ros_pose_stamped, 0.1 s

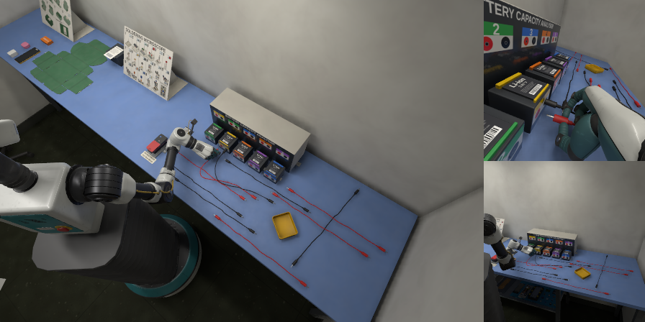R 378 -480 29, 15 -45 -88, -62 -73 28, 1, tips 18 35 106, 20 57 108, 6 45 62, -10 43 56, -22 42 51. Base. Camera -332 -622 1207, 49 0 -87, -4 -100 -3
pose: {position: {x: 0.3780, y: -0.4805, z: 0.0288}, orientation: {x: 0.919, y: -0.308, z: 0.146, w: 0.199}}
gripper: {position: 0.0013}
thumb: {thumb_x: 0.0177, thumb_y: 0.0347, thumb_z: 0.1058}
index: {index_x: 0.0202, index_y: 0.0566, index_z: 0.1079}
middle: {middle_x: 0.0063, middle_y: 0.0454, middle_z: 0.0625}
ring: {ring_x: -0.0103, ring_y: 0.0426, ring_z: 0.0558}
little: {little_x: -0.0222, little_y: 0.0420, little_z: 0.0506}
base: {forward: 0.0000, left: 0.0000, turn_left: 0.000}

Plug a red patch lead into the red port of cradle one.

pose: {position: {x: 0.3817, y: -0.4822, z: 0.0264}, orientation: {x: 0.916, y: -0.316, z: 0.145, w: 0.203}}
gripper: {position: 0.0000}
thumb: {thumb_x: 0.0182, thumb_y: 0.0420, thumb_z: 0.1022}
index: {index_x: 0.0196, index_y: 0.0485, index_z: 0.1040}
middle: {middle_x: 0.0063, middle_y: 0.0458, middle_z: 0.0620}
ring: {ring_x: -0.0104, ring_y: 0.0433, ring_z: 0.0551}
little: {little_x: -0.0220, little_y: 0.0419, little_z: 0.0501}
base: {forward: -0.0001, left: -0.0001, turn_left: 0.000}
